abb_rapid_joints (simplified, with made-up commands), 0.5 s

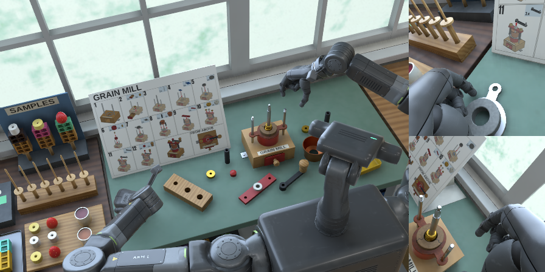R joints 89 44 -70 89 88 -67 16, 564 -144 213, -11 18 -98, 85 53 0, 36, tips 15 12 124, 15 83 126, 6 44 72, -10 40 64, -21 39 58. L joints 85 79 -106 116 32 -62 118, 460 415 18, 24 -18 -95, -61 -79 -1, 51, tips 15 -2 124, 15 -92 125, 6 -43 74, -10 -41 66, -21 -40 59. Torso joints 256. Base. Camera -461 348 1387, 63 -12 -77, -27 -96 -7
T_ROB_R: MoveAbsJ [89.1,43.6,-70.2,89.1,87.9,-67.4,16.5], v10, fine, tool0;
T_ROB_R: g_MoveTo 36.3;
T_ROB_R: Set_thumb [15.1,12.1,124.4];
T_ROB_R: Set_index [15.3,83.0,125.6];
T_ROB_R: Set_middle [6.0,43.7,72.1];
T_ROB_R: Set_ring [-9.5,39.9,64.1];
T_ROB_R: Set_little [-21.0,39.3,58.1];
T_ROB_L: MoveAbsJ [85.3,78.8,-106.4,116.4,32.0,-62.0,118.4], v10, fine, tool0;
T_ROB_L: g_MoveTo 50.6;
T_ROB_L: Set_thumb [15.1,-1.9,124.2];
T_ROB_L: Set_index [15.1,-91.7,125.5];
T_ROB_L: Set_middle [6.1,-43.1,74.3];
T_ROB_L: Set_ring [-9.6,-40.5,65.6];
T_ROB_L: Set_little [-21.1,-39.6,59.2];
Set_torso [255.6];
Set_base [0.0,0.0,0.0];

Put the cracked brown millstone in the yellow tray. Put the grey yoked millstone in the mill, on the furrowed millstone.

T_ROB_R: MoveAbsJ [89.8,33.2,-67.8,81.8,96.2,-70.4,7.9], v200, fine, tool0;
T_ROB_R: g_MoveTo 44.9;
T_ROB_R: Set_thumb [15.0,5.5,124.7];
T_ROB_R: Set_index [15.4,87.9,125.6];
T_ROB_R: Set_middle [5.9,43.7,74.6];
T_ROB_R: Set_ring [-9.5,40.0,66.5];
T_ROB_R: Set_little [-21.4,38.7,60.0];
T_ROB_L: MoveAbsJ [86.7,78.7,-108.0,116.4,32.0,-61.8,118.8], v20, fine, tool0;
T_ROB_L: Set_thumb [15.1,-1.8,124.2];
T_ROB_L: Set_index [15.2,-92.3,125.2];
T_ROB_L: Set_middle [6.1,-43.1,74.2];
T_ROB_L: Set_ring [-9.7,-40.4,65.0];
T_ROB_L: Set_little [-20.9,-39.6,59.3];
Set_base [0.2,-0.1,0.0];
